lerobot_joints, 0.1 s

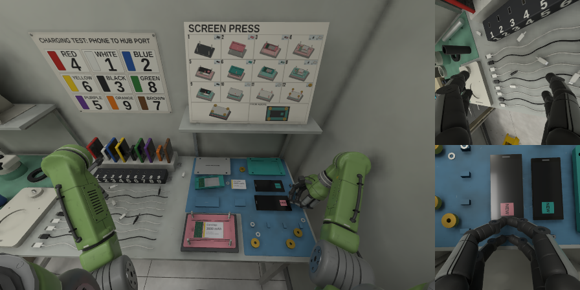R joints 28 -13 86 35 95 -162 52, 463 -306 34, -1 39 -92, 100 2 0, 0, tips 18 -7 146, 18 6 146, -18 9 147, -18 -10 146. L joints 33 -25 83 73 115 132 162, 417 504 131, 19 47 -86, -26 -82 -51, 126, tips 18 74 147, 18 -74 146, -18 -74 146, -18 74 147. Torso joints 600. Base. Camera 115 3 653, 74 3 -67, 4 -100 0
{"right_j1.pos": 28.4, "right_j2.pos": -12.8, "right_j3.pos": 85.5, "right_j4.pos": 35.3, "right_j5.pos": 95.5, "right_j6.pos": -162.3, "right_j7.pos": 52.3, "right_grip.pos": 0, "right_thumb_x.pos": 18.4, "right_thumb_y.pos": -6.6, "right_thumb_z.pos": 145.9, "right_index_x.pos": 18.4, "right_index_y.pos": 6.2, "right_index_z.pos": 145.8, "right_middle_x.pos": -18.4, "right_middle_y.pos": 8.7, "right_middle_z.pos": 146.6, "right_ring_x.pos": -18.4, "right_ring_y.pos": -9.8, "right_ring_z.pos": 146.5, "left_j1.pos": 33.2, "left_j2.pos": -25.3, "left_j3.pos": 83.0, "left_j4.pos": 73.4, "left_j5.pos": 114.6, "left_j6.pos": 131.6, "left_j7.pos": 162.3, "left_grip.pos": 100, "left_thumb_x.pos": 18.4, "left_thumb_y.pos": 74.1, "left_thumb_z.pos": 146.6, "left_index_x.pos": 18.4, "left_index_y.pos": -73.9, "left_index_z.pos": 146.4, "left_middle_x.pos": -18.4, "left_middle_y.pos": -74.3, "left_middle_z.pos": 146.5, "left_ring_x.pos": -18.4, "left_ring_y.pos": 74.0, "left_ring_z.pos": 146.6, "t1.pos": 599.7, "forward.pos": 0.0, "left.pos": 0.0, "turn_left.pos": 0.0}

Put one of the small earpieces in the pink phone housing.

{"right_j1.pos": 27.0, "right_j2.pos": -13.9, "right_j3.pos": 88.9, "right_j4.pos": 33.5, "right_j5.pos": 95.9, "right_j6.pos": -162.3, "right_j7.pos": 54.0, "right_grip.pos": 0, "right_thumb_x.pos": 18.4, "right_thumb_y.pos": -4.3, "right_thumb_z.pos": 145.0, "right_index_x.pos": 18.4, "right_index_y.pos": 3.2, "right_index_z.pos": 144.8, "right_middle_x.pos": -18.4, "right_middle_y.pos": 2.7, "right_middle_z.pos": 144.4, "right_ring_x.pos": -18.4, "right_ring_y.pos": -3.9, "right_ring_z.pos": 144.3, "left_j1.pos": 33.3, "left_j2.pos": -25.3, "left_j3.pos": 83.0, "left_j4.pos": 73.5, "left_j5.pos": 114.6, "left_j6.pos": 131.6, "left_j7.pos": 162.3, "left_grip.pos": 100, "left_thumb_x.pos": 18.4, "left_thumb_y.pos": 74.0, "left_thumb_z.pos": 146.6, "left_index_x.pos": 18.4, "left_index_y.pos": -73.7, "left_index_z.pos": 146.5, "left_middle_x.pos": -18.4, "left_middle_y.pos": -74.1, "left_middle_z.pos": 146.5, "left_ring_x.pos": -18.4, "left_ring_y.pos": 74.1, "left_ring_z.pos": 146.5, "t1.pos": 599.7, "forward.pos": 0.0, "left.pos": 0.0, "turn_left.pos": 0.0}
